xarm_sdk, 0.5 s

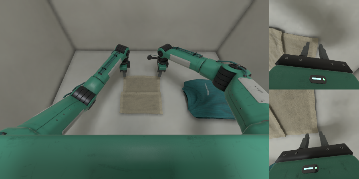R 712 -189 884, -1 0 -100, 100 -1 -1, 37. L 711 76 885, 0 0 -100, 100 -1 0, 34. Base. Head 0 57. Camera 127 -1 1568, 54 0 -84, 0 -100 0
right.set_servo_cartesian([711.6, -189.4, 884.4, -179.6, -0.2, 89.4])
right.set_gripper_position(283)
left.set_servo_cartesian([711.3, 75.6, 884.6, -179.9, -0.2, 89.4])
left.set_gripper_position(265)
base.move(0.0, 0.0, 0.0)
head.move(-0.1, 57.2)

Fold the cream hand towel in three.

right.set_servo_cartesian([708.0, -187.6, 849.2, -179.5, 0.3, 89.4])
left.set_servo_cartesian([711.7, 76.4, 848.8, -179.8, -0.3, 89.8])
base.move(-0.2, 0.0, 0.0)
head.move(-0.1, 57.0)
